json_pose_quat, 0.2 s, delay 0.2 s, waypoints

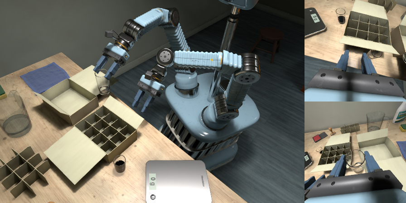R 633 24 184, 78 37 -50, 42 -91 0, 55. L 535 182 91, 64 30 -71, 42 -91 0, 39. Camera 805 812 813, -32 -63 -71, -90 43 3
{"right": {"position": [0.633, 0.024, 0.184], "rotation": [0.108, -0.847, -0.187, -0.486], "gripper": 0.055}, "left": {"position": [0.535, 0.182, 0.091], "rotation": [0.083, -0.902, -0.198, -0.374], "gripper": 0.039}}

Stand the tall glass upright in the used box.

{"right": {"position": [0.638, 0.021, 0.187], "rotation": [0.107, -0.845, -0.186, -0.490], "gripper": 0.053}, "left": {"position": [0.536, 0.178, 0.091], "rotation": [0.082, -0.902, -0.202, -0.373]}}
